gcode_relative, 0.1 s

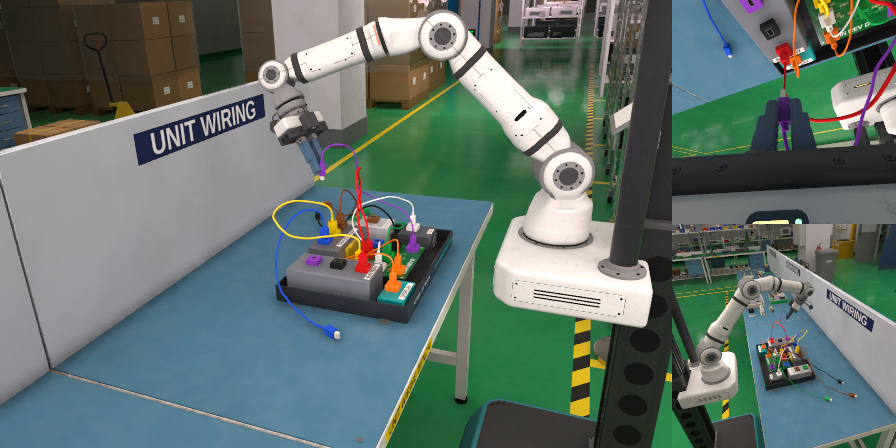R 556 221 293, -53 21 -82, -37 -93 -1, 11. Base. Camera 25 1320 636, 38 -85 -37, -92 -40 -4

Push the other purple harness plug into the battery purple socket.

G91 G1 X6.4 Y9.6 Z-23.3 A0.0 B0.2 C4.1 S0.0
